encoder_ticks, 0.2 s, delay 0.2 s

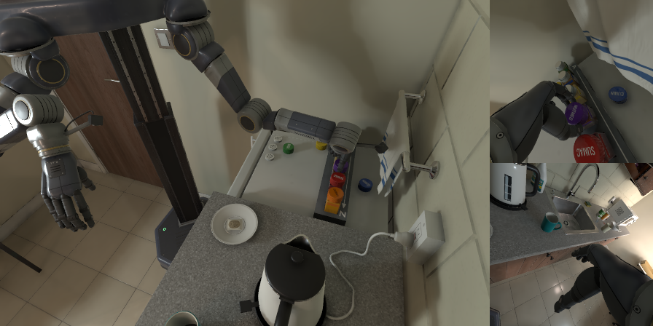R joints 52 63 -78 127 40 -98 59, 424 -158 302, 0 0 -100, 100 0 0, 96, tips 15 -12 123, 21 106 124, 4 106 125, -13 107 122, -28 104 102. L joints 41 46 -7 48 -32 -101 100, 398 600 122, 0 0 -100, 77 -63 0, 43, tips 15 -14 125, 24 -73 126, 7 -72 126, -10 -40 66, -21 -39 59. Torso joints 748. Base. Camera 910 113 791, -68 18 -71, 32 94 -7
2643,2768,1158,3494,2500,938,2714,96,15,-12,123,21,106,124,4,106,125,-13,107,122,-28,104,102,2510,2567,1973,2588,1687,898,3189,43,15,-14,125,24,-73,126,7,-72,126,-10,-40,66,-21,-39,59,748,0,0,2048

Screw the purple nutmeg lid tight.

2643,2768,1158,3494,2500,938,2714,96,15,-12,123,21,106,124,4,106,125,-13,107,122,-28,104,102,2510,2566,1972,2590,1687,898,3186,25,16,-35,122,23,-62,124,6,-63,123,-10,-40,61,-20,-40,55,748,0,0,2048
